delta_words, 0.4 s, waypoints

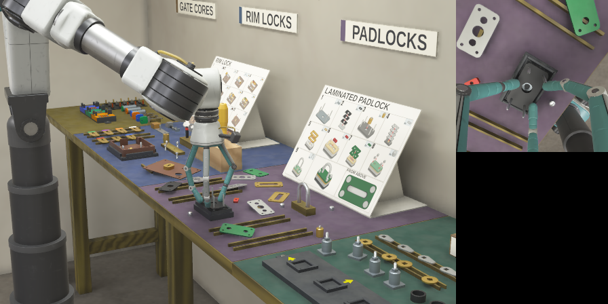R -52 592 1712, 2 100 -1, -89 1 -45, 40, tips 0 -29 199, 20 14 198, -21 14 198. Base. Camera 628, 0 26 96, 100 1 0

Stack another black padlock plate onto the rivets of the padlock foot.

R down 1 tipaway 0 open 9t500496501i508502501m493502501
